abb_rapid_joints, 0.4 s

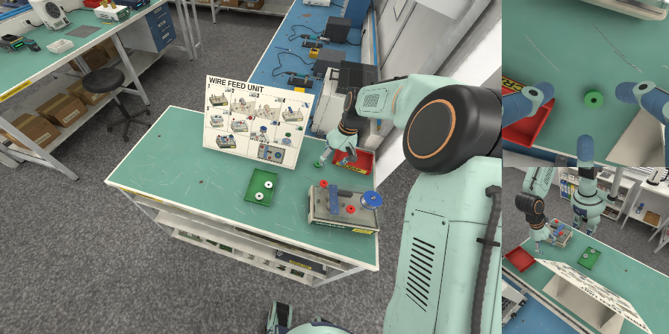R joints -9 40 80 -1 52 -73, 575 90 925, 1 1 -100, 13 99 1, 64, tips 0 -41 147, 34 20 147, -34 20 147. Torso joints 284. Base. Camera 41 232 1525, 55 18 -82, 31 -95 0
MoveAbsJ [-8.5,40.4,79.5,-0.8,52.0,-73.5], vmax, fine, tool0;
g_MoveTo 64.0;
Set_thumb [0.0,-40.7,146.9];
Set_index [34.3,19.9,146.8];
Set_middle [-34.3,19.8,146.8];
Set_torso [284.4];
Set_base [0.0,0.0,0.0];

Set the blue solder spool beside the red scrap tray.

MoveAbsJ [-3.7,27.3,94.6,-0.1,50.4,-55.9], vmax, fine, tool0;
g_MoveTo 67.9;
Set_thumb [0.0,-42.1,146.8];
Set_index [36.4,20.9,146.7];
Set_middle [-36.2,21.0,146.7];
